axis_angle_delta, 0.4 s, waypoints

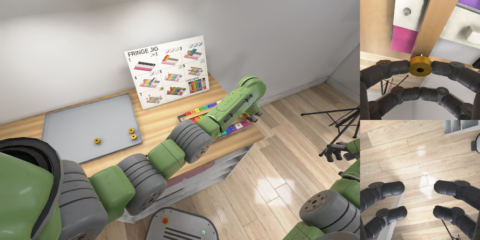R 423 -486 117, 0 0 -100, 91 42 0, 34, tips 18 -25 130, 18 24 130, -18 24 130, -18 -25 131. L 656 -199 52, 33 -26 -91, 61 79 0, 21, tips 18 18 131, 18 -18 131, -18 -6 129, -18 6 128. Base. Camera 106 15 657, 58 14 -81, 24 -97 0

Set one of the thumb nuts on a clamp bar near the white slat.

right position: 0.0 0.0 0.0; gripper: 3.4; thumb: 0.0 0.1 0.0; index: 0.0 0.0 0.0; middle: 0.0 0.0 0.0; ring: 0.0 0.0 0.0
left position: 0.0 0.0 -0.2; rotation: -0.65 -0.76 -0.02 0.1; gripper: 0.6; thumb: 0.0 -0.9 -0.4; index: 0.0 1.3 -0.6; middle: 0.0 0.6 -0.4; ring: 0.0 -0.6 -0.3
base: 0.0 0.0 0.0
